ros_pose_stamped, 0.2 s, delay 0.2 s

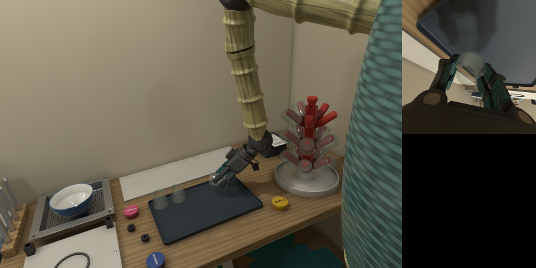R 697 -173 75, 57 33 -76, -50 87 0, 50. Camera 72 430 673, 70 -58 -42, -67 -74 -9
pose: {position: {x: 0.6973, y: -0.1729, z: 0.0750}, orientation: {x: -0.242, y: 0.905, z: 0.091, w: 0.337}}
gripper: {position: 0.0499}

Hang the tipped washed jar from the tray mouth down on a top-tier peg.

pose: {position: {x: 0.6947, y: -0.1967, z: 0.1348}, orientation: {x: -0.366, y: 0.876, z: 0.139, w: 0.281}}
gripper: {position: 0.0410}
